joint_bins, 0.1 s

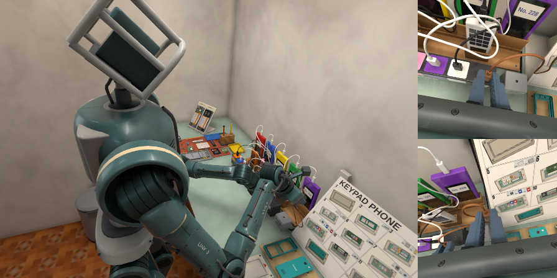R joints 29 14 -31 104 3 -83 33, 572 -135 992, 70 -1 -71, 0 -100 1, 11. L joints 24 -4 -44 87 -17 -74 46, 541 -15 909, 71 0 -71, 0 -100 0, 11. Torso joints 490. Base. Camera 53 -586 1584, 29 81 -51, 95 -32 3

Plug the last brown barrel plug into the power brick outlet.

128 128 128 128 128 128 128 1 130 127 129 123 128 130 129 1 128 128 128 128
